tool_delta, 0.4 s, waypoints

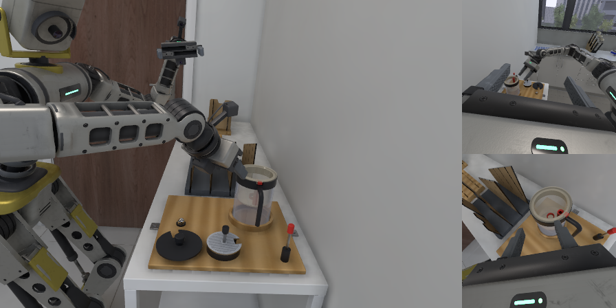R 24 260 601, 45 65 61, 81 -1 -59, 60. L -145 33 896, 22 7 -97, -96 16 -21, 110. Base. Camera 411, 4 35 94, 99 -10 0

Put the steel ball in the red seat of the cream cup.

R371423481500497501500 L500500500 B500500500
